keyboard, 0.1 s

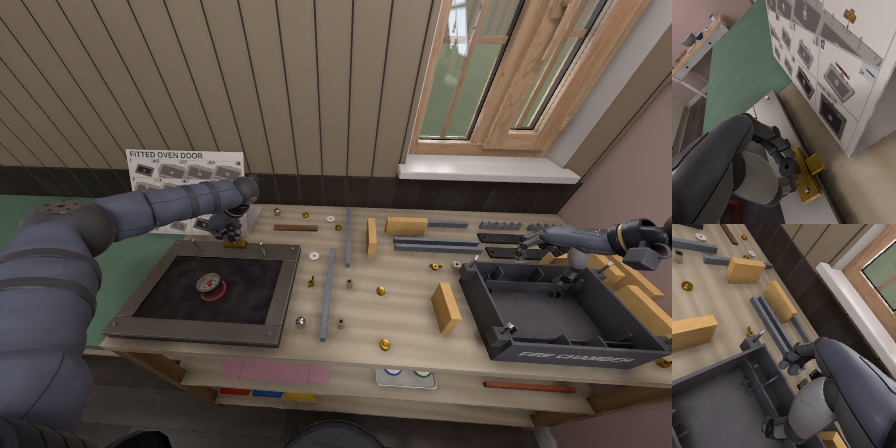R 463 414 312, 0 100 0, -45 0 89, 63, tips 15 8 124, 23 86 126, 6 86 125, -10 40 66, -21 39 60. L -343 524 518, 0 100 1, 100 0 -9, 17, tips 15 -31 124, 24 -62 125, 7 -63 125, -10 -43 56, -22 -42 50. Base. Head 8 42. Camera 599, 0 67 74, 100 0 0

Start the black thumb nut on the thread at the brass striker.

L> d1 f1 w1 x15
